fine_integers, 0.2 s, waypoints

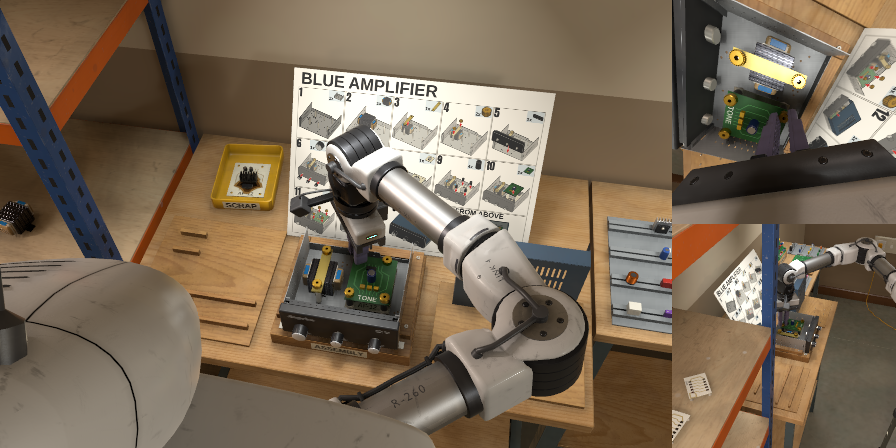R 717 -46 87, 1 1 -100, 83 56 1, 13. Base. Camera 75 -190 961, 61 17 -77, 21 -98 -4
71689,-4562,8714,14788,27664,161,1287,0,0,0

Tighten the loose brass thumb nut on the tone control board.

71695,-4577,8714,19854,24299,191,655,-1,1,1
